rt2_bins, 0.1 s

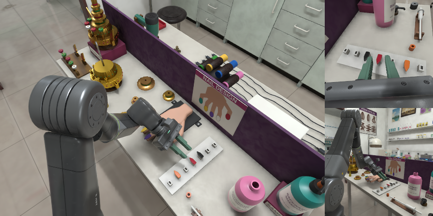R 523 -22 79, 7 -80 -59, -100 -8 0, 26. Base. Camera 216 -161 792, 47 37 -80, 59 -81 -3

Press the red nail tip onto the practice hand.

0 129 122 125 128 128 115 194 128 128 128
